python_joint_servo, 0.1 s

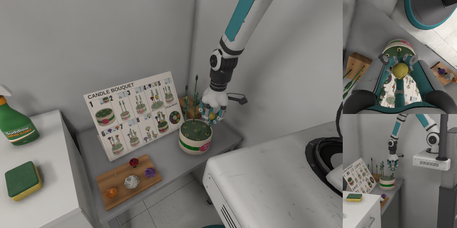R joints 2 31 126 0 23 -85, 468 -11 178, 0 0 -100, 11 99 0, 10, tips 0 -12 146, 11 -3 146, 7 10 147, -8 12 147, -13 -3 147. Torso joints 797. Camera 20 334 628, 73 -27 -62, -33 -94 2
arm.servo_j([0.027, 0.539, 2.205, -0.003, 0.399, -1.485])
arm.gripper.move(0.010)
arm.move_thumb(0.000, -0.012, 0.146)
arm.move_index(0.011, -0.003, 0.146)
arm.move_middle(0.007, 0.010, 0.147)
arm.move_ring(-0.008, 0.012, 0.147)
arm.move_little(-0.013, -0.003, 0.147)
torso.move(0.797)

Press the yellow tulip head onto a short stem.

arm.servo_j([0.027, 0.555, 2.201, -0.004, 0.387, -1.484])
arm.gripper.move(0.000)
arm.move_thumb(0.000, -0.003, 0.141)
arm.move_index(0.001, 0.000, 0.140)
arm.move_middle(-0.004, -0.002, 0.137)
arm.move_ring(0.000, 0.001, 0.138)
arm.move_little(0.003, 0.001, 0.137)
